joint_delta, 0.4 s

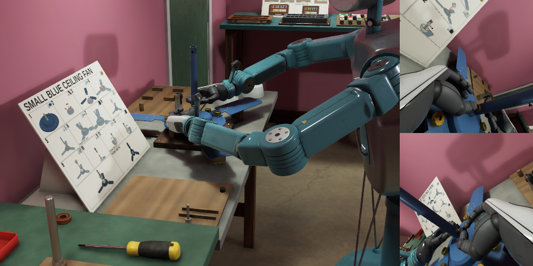R joints 92 41 -90 92 66 1 102, 674 -29 103, 1 99 -12, 99 -3 -15, 2, tips 17 34 107, 19 56 109, 7 45 62. L joints 80 37 -71 81 134 -16 38, 696 40 99, -2 -100 4, -94 3 34, 17, tips 15 -31 125, 24 -63 125, 6 -63 126. Torso joints 97. Base. Camera 288 1520 616, 22 -91 -36, -97 -23 -2

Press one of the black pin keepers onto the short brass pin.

R489475515478499498495498t502519488i503482488m500500501 L504495493501496507506500t500500500i500500500m500500499 B500500500
